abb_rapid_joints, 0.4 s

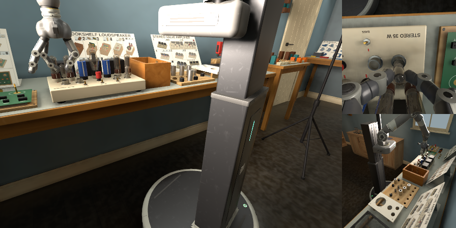R joints -16 48 27 97 -42 49 -25, 526 335 954, 0 0 -100, 35 93 0, 14, tips 0 -19 175, 30 99 175, 0 18 178, -30 98 175. Torso joints 883. Base. Camera -289 625 1086, 57 -71 -41, -77 -64 4
MoveAbsJ [-15.9,48.2,26.5,97.2,-42.4,48.9,-24.8], vmax, fine, tool0;
g_MoveTo 14.0;
Set_thumb [0.0,-19.4,175.2];
Set_index [30.3,98.8,174.6];
Set_middle [0.0,17.8,177.7];
Set_ring [-30.3,98.1,174.6];
Set_torso [883.5];
Set_base [0.0,0.0,0.0];

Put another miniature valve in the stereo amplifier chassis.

MoveAbsJ [-15.2,48.0,26.7,98.6,-42.2,46.0,-23.7], vmax, fine, tool0;
g_MoveTo 0.0;
Set_thumb [0.0,0.0,166.2];
Set_index [30.3,95.0,175.9];
Set_middle [0.0,-12.5,162.3];
Set_ring [-30.3,94.1,176.6];
Set_base [0.2,0.0,0.0];
